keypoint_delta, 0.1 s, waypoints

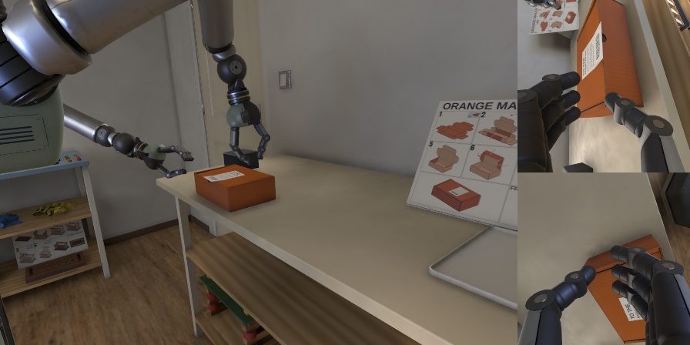R -28 169 867, 16 99 3, -97 16 -19, 17, tips 0 -18 145, 23 16 146, 0 16 146, -23 16 146. L -271 228 1043, 89 37 -28, -41 90 -11, 27, tips 0 10 145, 23 -34 146, 0 -35 147, -23 -34 146. Base. Camera 326, -2 24 97, 100 7 0

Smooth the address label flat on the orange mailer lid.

R484555570498501499506499501t500500500i500501500m500502501r500500500 L517506426508503544504513552t500500500i500499500m500500500r500500500 B501500500
